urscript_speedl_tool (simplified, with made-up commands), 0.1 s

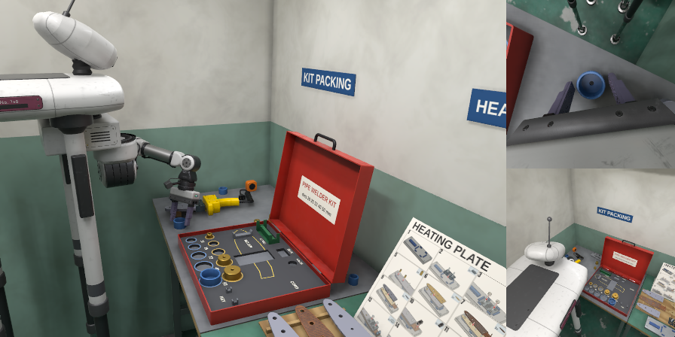R -275 648 1373, -17 94 -29, -85 0 52, 63. Base. Camera 676, 0 30 95, 100 -1 0

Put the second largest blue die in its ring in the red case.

speedl(in_tool([0.000, 0.000, 0.000, 0.00, 0.00, 0.00]), a=5)
rq_move(201)
set_base([0.000, 0.000, 0.00])
